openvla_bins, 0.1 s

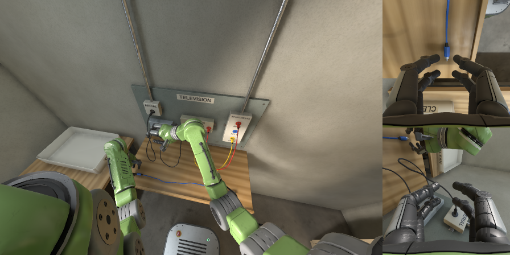R -187 40 638, -79 11 60, -53 -62 -58, 24, tips 19 -20 147, 18 20 147, -18 20 147, -18 -20 147. L -353 264 791, 2 67 74, -22 73 -65, 25, tips 18 20 146, 18 -20 146, -18 -20 147, -18 20 146. Base. Head 9 48. Camera 827, 0 -67 -75

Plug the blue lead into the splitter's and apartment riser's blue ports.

144 148 123 126 135 123 49 128 128 128 128 128 128 128 128 128 128 128 128 129 128 128 128 128 128 50 128 128 128 128 128 128 128 128 128 128 128 128 128 128 128 128 128
